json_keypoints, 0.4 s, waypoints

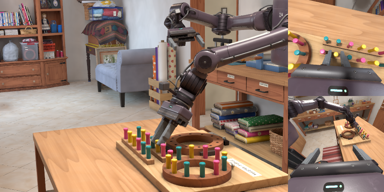R 459 -79 1149, -20 89 -40, 98 19 -5, 110. L 635 476 913, 56 25 -79, 41 -91 0, 28. Camera 732 1787 1303, -4 -98 -19, -100 5 -3
{"right": {"points": [482.0, -185.8, 1197.4, 394.8, -90.9, 1152.5, 522.2, -66.1, 1145.5]}, "left": {"points": [568.5, 446.5, 1008.4, 645.1, 454.3, 913.4, 625.5, 498.1, 913.2]}}

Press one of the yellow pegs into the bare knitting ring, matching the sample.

{"right": {"points": [482.3, -185.5, 1197.5, 395.0, -90.7, 1152.4, 522.4, -65.8, 1145.5]}, "left": {"points": [568.5, 446.1, 1008.1, 639.4, 466.7, 913.0, 631.3, 485.0, 912.9]}}
